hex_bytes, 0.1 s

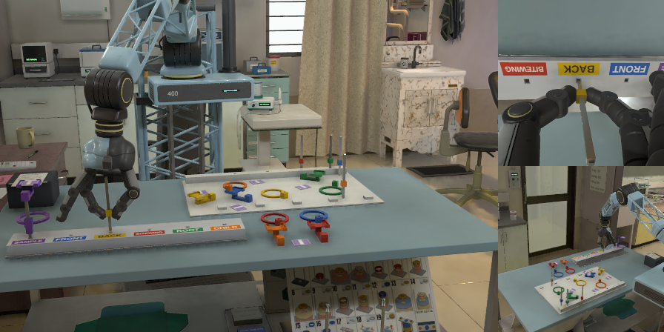R -323 438 1207, -8 100 -1, -99 -8 -14, 7, tips 0 -17 175, 30 99 175, 0 14 177, -30 99 175. Base. Camera 524, 0 27 96, 100 1 0

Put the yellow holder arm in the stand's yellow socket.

8007FF834800800800FFF800800800800800800800800800800800800800800800
